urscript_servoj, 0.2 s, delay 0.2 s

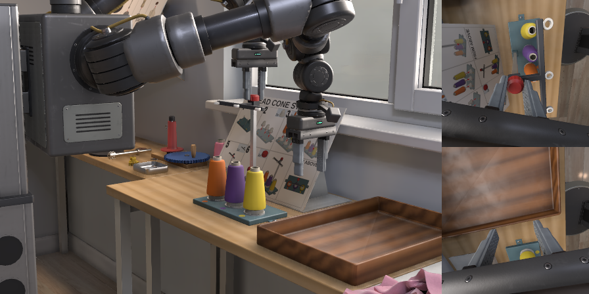R joints 111 31 -118 105 -69 13 -116, 521 -246 166, 0 0 -100, -99 -14 0, 60. L joints 132 -4 -129 86 -51 44 -101, 541 27 303, 0 0 -100, -98 21 0, 26. Torso joints 690. Base. Camera -324 -1345 482, 48 86 -19, 87 -49 1
servoj([1.9403, 0.5419, -2.0615, 1.8387, -1.2070, 0.2235, -2.0166]) # right
rq_move(116) # right
servoj([2.2976, -0.0715, -2.2499, 1.4933, -0.8837, 0.7723, -1.7703]) # left
rq_move(194) # left
set_torso([0.690])
set_base([0.000, 0.000, 0.0000])

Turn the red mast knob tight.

servoj([2.2964, -0.0715, -2.2482, 1.4926, -0.8865, 0.7711, -1.7617]) # left
rq_move(148) # left
set_base([0.000, 0.000, -0.0001])
